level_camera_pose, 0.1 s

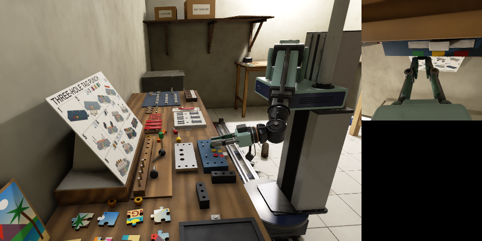R 124 391 731, -97 22 12, -12 0 -99, 16. Base. Camera 443, -1 37 93, 100 3 0
R531598433403522512488500401016 B500500500

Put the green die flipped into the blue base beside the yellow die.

R531599433403522512488500401010
